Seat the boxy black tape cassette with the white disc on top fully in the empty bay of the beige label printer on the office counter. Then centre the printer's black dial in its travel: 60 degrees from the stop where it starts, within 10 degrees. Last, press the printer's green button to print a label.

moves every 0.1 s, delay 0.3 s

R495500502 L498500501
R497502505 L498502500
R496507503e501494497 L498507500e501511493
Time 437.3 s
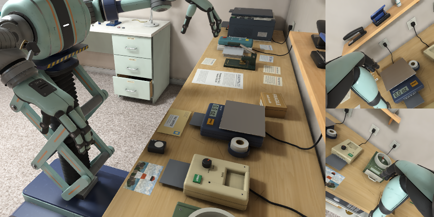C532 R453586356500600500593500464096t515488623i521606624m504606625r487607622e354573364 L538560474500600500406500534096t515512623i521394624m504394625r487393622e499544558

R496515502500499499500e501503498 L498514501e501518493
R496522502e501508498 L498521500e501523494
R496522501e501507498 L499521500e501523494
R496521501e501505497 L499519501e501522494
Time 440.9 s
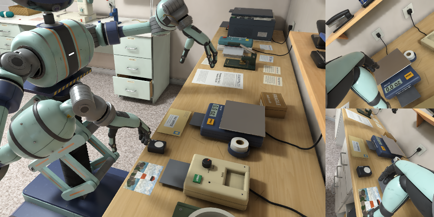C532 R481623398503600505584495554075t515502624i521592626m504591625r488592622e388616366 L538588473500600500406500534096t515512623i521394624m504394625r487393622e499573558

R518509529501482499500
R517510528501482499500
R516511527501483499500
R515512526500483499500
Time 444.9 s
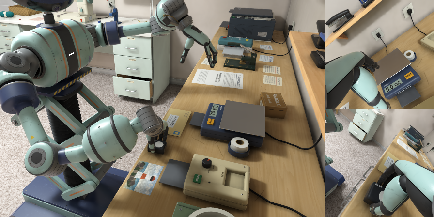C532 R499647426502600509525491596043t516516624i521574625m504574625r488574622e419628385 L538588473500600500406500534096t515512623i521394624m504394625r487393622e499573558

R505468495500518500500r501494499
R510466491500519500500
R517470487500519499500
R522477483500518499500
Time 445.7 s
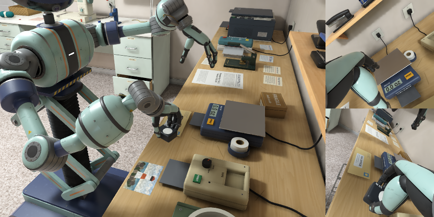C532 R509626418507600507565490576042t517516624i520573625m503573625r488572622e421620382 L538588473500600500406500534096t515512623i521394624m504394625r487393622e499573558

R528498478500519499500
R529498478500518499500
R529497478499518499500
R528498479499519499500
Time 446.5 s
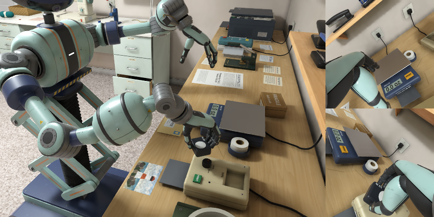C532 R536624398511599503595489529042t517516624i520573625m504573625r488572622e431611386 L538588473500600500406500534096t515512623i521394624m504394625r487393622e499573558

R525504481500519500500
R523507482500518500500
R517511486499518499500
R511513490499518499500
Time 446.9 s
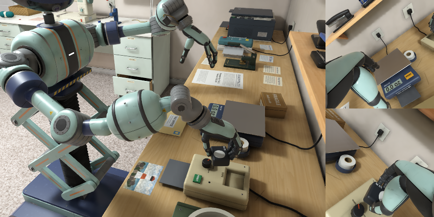C532 R549624387511599500599489501042t516516624i520573625m504573625r488572622e439605392 L538588473500600500406500534096t515512623i521394624m504394625r487393622e499573558

R506511494499515499500
R501507498499510499500
R497504500499505500500
hold
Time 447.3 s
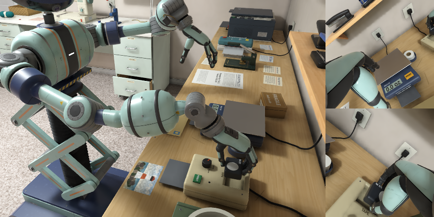C532 R558629380511599498596489474042t516516624i520573625m504573625r488572622e446599400 L538588473500600500406500534096t515512623i521394624m504394625r487393622e499573558

hold
hold
R495501504500499499500
R496504506500497499500
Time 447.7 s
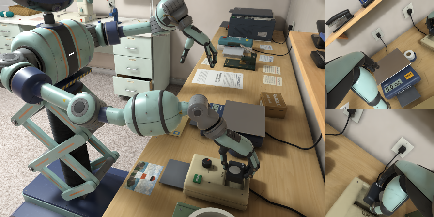C532 R559631380511599496594489468042t516516624i520573625m504573625r488572622e448598403 L538588473500600500406500534096t515512623i521394624m504394625r487393622e499573558

R496506506500497500500
R496507505501498500500t499540487i500479494
R495506504501499500500
R493505503500499500500
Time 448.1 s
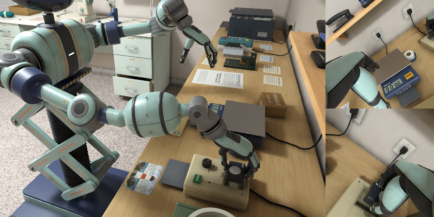C532 R560632381511599496595488470042t516516624i520573625m504573625r488572622e448599403 L538588473500600500406500534096t515512623i521394624m504394625r487393622e499573558

R493504503
R493505503
hold
hold
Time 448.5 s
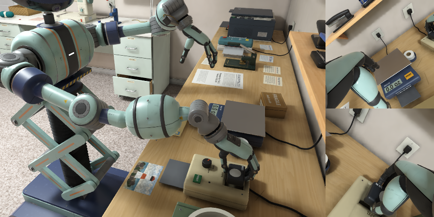C532 R560635381511599497595488472042t514516624i521573625m504573625r488573622e449599404 L538588473500600500406500534096t515512623i521394624m504394625r487393622e499573558

R494505502501501502500t502539487
R493507502501502503500
R491509503501502502500
R490510503
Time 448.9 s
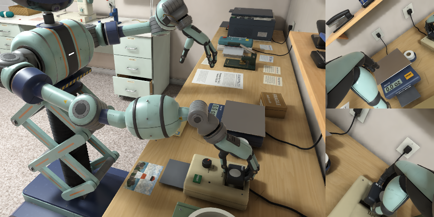C532 R560635381511599497595489471042t514516624i521573625m504573625r488573622e449598405 L538588474500600500406500534096t515512623i521394624m504394625r487393622e499573558

R490510502
R491510502t504539488
hold
hold
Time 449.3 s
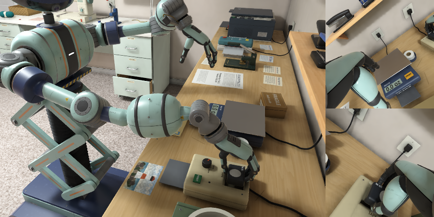C532 R560636381510599497595490470042t513517624i521573625m504574625r488574622e450598406 L538588474500600500406500534096t515512623i521394624m504394625r487393622e499573558

R491506502t503530493i500484497m501491498r500495499
R492503503t501510498i500494499m500497499r500498500
R492501503t500499500i499500500m499500500r500501500
R492499504i500501500m500501500
R492494503i500501500m500501500r500501500
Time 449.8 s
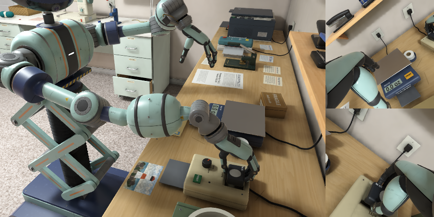C532 R560636381510599497595490470042t514517624i521574625m504574625r488574622e450598406 L538588474500600500406500534096t515512623i521394624m504394625r487393622e499573558

R492488503501500501500t500500499i500501500r500501500
R491482504t500498500i500503500m500503500r500503500
R487482505500500501500t501494500i500506500m500506500r500506500
R480488502501501504500t501496500
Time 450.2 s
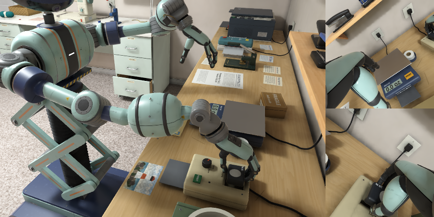C532 R560635381508600497595491470046t513514624i521575625m504576625r488576622e450597406 L538588473500600500406500534096t515512623i521394624m504394625r487393622e499573558

R476495501502501506500t501499500m500503500e498495496
R479501502502500505500t501502500
R485505503501500503500
R491509504
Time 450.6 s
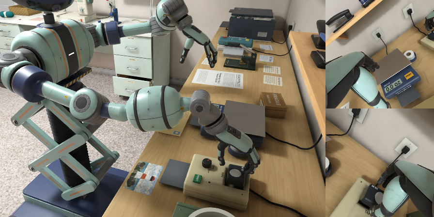C532 R557629382505600498595495469055t514510624i521580625m504580625r488581622e449596404 L538588474500600500406500534096t515512623i521394624m504394625r487393622e499573558

R493512503
R494514502
R494519502501500502500i501500500
R494524501
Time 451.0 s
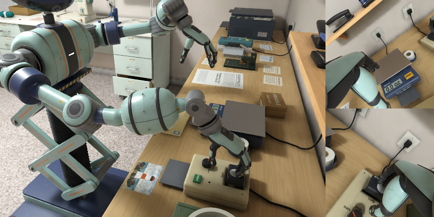C532 R552631383500600500595500469054t515512624i521581625m504581625r488582622e446598400 L538588473500600500406500534096t515512623i521394624m504394625r487393622e499573558

R494528501m501500502
R493531501i501499501m501499503
R492532502
R492530502i501495501m501495503
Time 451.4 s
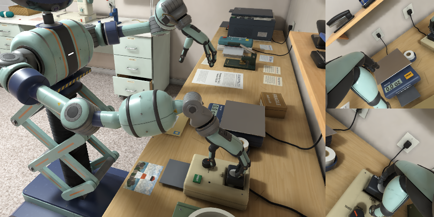C532 R552632383503600499595497469055t515512624i520582625m503582624r488582622e445601399 L537588474500600500406500534096t515512623i521394624m504394625r487393622e499573558

Ri501494501m501494503
Ri500493500m500493503
Ri500493500m500493503
Ri499494500m499493503
